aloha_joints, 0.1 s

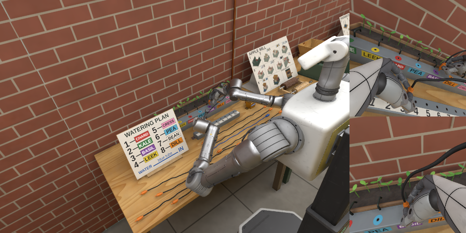R joints 39 25 -36 87 23 -57 85, 786 -104 113, 20 61 -76, 92 -39 -7, 1, tips 18 40 122, 19 64 123, 7 49 68, -11 46 60. L joints 28 29 -45 102 21 -47 102, 669 26 83, 11 -82 -56, -94 -27 21, 2, tips 17 -37 123, 20 -60 123, 7 -49 68, -11 -47 60. Torso joints 764. Base. Camera -227 740 1003, 70 -38 -60, -55 -83 -12
[0.486, 0.507, -0.784, 1.788, 0.365, -0.813, 1.773, 0.02, 0.017, -0.037, 0.123, 0.020, -0.060, 0.123, 0.007, -0.049, 0.068, -0.011, -0.047, 0.060, 0.677, 0.445, -0.623, 1.516, 0.403, -0.994, 1.477, 0.01, 0.018, 0.040, 0.122, 0.019, 0.064, 0.123, 0.007, 0.049, 0.068, -0.011, 0.046, 0.060, 0.764, 0.000, 0.000, 0.000]

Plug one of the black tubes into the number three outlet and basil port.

[0.468, 0.481, -0.795, 1.772, 0.248, -0.807, 1.755, 0.00, 0.021, -0.058, 0.114, 0.024, -0.041, 0.112, 0.007, -0.049, 0.067, -0.011, -0.047, 0.060, 0.654, 0.437, -0.612, 1.515, 0.382, -0.943, 1.480, 0.00, 0.021, 0.063, 0.110, 0.023, 0.043, 0.112, 0.007, 0.049, 0.068, -0.011, 0.045, 0.061, 0.764, 0.000, 0.000, 0.000]
